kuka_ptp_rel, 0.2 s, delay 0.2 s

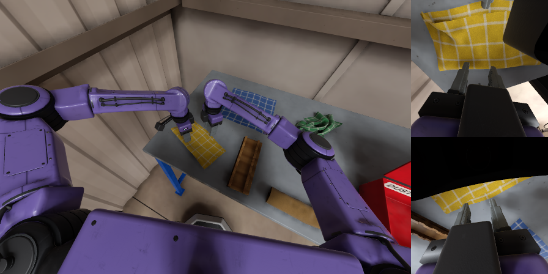R joints 75 4 104 68 -66 -116 -23, 527 51 59, -5 5 -100, 83 55 -1, 42. L joints 105 44 66 109 -60 -86 30, 476 156 60, 2 -2 -100, -83 -55 -1, 42. Torso joints 746. Base. Head 9 56. Camera 120 11 600, 55 8 -83, 15 -99 0

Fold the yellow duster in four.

R: PTP_REL {A1 -0.13, A2 -1.89, A3 0.25, A4 -3.03, A5 -0.52, A6 0.20, A7 -5.28}
L: PTP_REL {A1 0.65, A2 0.16, A3 -1.01, A4 1.81, A5 -1.00, A6 1.18, A7 5.15}
